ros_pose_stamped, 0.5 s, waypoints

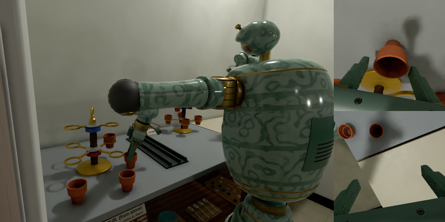R 453 -298 317, 1 0 -100, 100 0 1, 110. L 360 459 64, 14 32 -94, -93 36 -1, 72. Base. Camera -361 701 408, 85 -49 -20, -49 -87 4
right_pose: {position: {x: 0.4535, y: -0.2981, z: 0.3168}, orientation: {x: 0.706, y: 0.708, z: 0.003, w: 0.003}}
right_gripper: {position: 0.1100}
left_pose: {position: {x: 0.3599, y: 0.4590, z: 0.0638}, orientation: {x: -0.559, y: 0.810, z: 0.095, w: 0.150}}
left_gripper: {position: 0.0718}
base: {forward: 0.0000, left: 0.0000, turn_left: 0.000}

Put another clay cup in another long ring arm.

right_pose: {position: {x: 0.4534, y: -0.2980, z: 0.3169}, orientation: {x: 0.706, y: 0.708, z: 0.003, w: 0.003}}
left_pose: {position: {x: 0.3601, y: 0.4592, z: 0.0550}, orientation: {x: -0.559, y: 0.810, z: 0.094, w: 0.150}}
left_gripper: {position: 0.0488}
